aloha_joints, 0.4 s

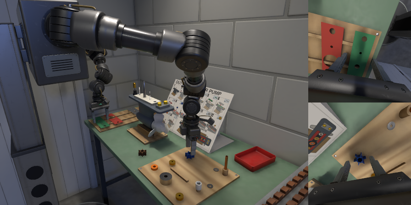R joints 78 39 -124 87 -48 -7 -18, 488 -354 45, 0 0 -100, -41 -91 0, 58. L joints 66 31 -125 122 -57 -42 86, 276 232 36, 0 0 -100, -100 -4 0, 74. Torso joints 855. Base. Camera -77 -959 560, 50 80 -34, 84 -54 -3
[1.154, 0.549, -2.189, 2.131, -0.987, -0.725, 1.510, 0.67, 1.360, 0.683, -2.165, 1.510, -0.838, -0.128, -0.321, 0.53, 0.855, 0.000, 0.000, 0.000]

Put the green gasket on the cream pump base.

[1.146, 0.550, -2.187, 2.121, -0.977, -0.727, 1.496, 0.67, 1.360, 0.683, -2.165, 1.510, -0.838, -0.128, -0.321, 0.53, 0.855, 0.000, 0.000, 0.000]
